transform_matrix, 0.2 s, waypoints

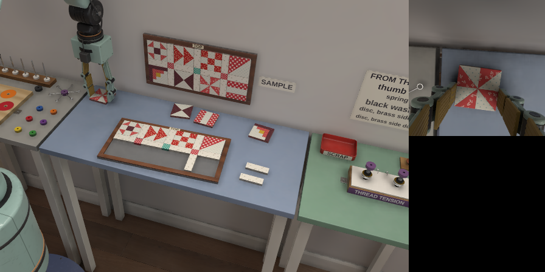R 631 -61 30, 0 0 -100, -7 -100 0, 75. Base. Camera -482 -810 972, 72 20 -67, 30 -95 3
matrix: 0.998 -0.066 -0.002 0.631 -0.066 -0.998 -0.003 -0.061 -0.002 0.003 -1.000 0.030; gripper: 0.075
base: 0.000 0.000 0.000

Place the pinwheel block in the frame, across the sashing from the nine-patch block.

matrix: 0.998 -0.066 -0.002 0.631 -0.066 -0.998 -0.003 -0.061 -0.001 0.003 -1.000 0.036; gripper: 0.070
